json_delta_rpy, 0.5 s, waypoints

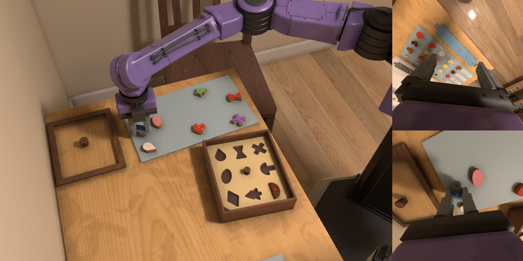R 474 -654 834, 0 0 -100, -76 65 0, 25. L 581 4 1028, 0 0 -100, 0 100 0, 94. Base. Camera 921 -141 1694, -49 -36 -80, -59 80 0

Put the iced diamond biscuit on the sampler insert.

{"right": {"position": {"x": -0.1, "y": -0.3, "z": 33.5}, "rotation": {"roll": 0.4, "pitch": 0.3, "yaw": 0.4}, "grip": 0.21}, "left": {"position": {"x": 0.1, "y": -0.1, "z": -0.1}}, "base": {"forward": 0.2, "left": 0.0, "turn_left": 0.0}}
